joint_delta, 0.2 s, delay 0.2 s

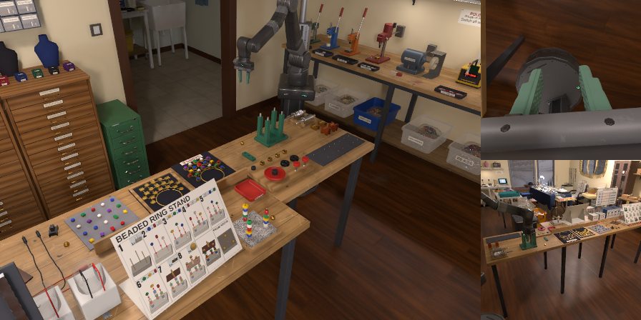R joints 32 35 78 0 67 -10, 464 -332 237, 0 0 -100, -38 -93 0, 40. Torso joints 525. Base. Camera 2524 -76 1065, -82 -11 -56, -14 99 1

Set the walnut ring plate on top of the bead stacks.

R500501499500500500500 B518464514
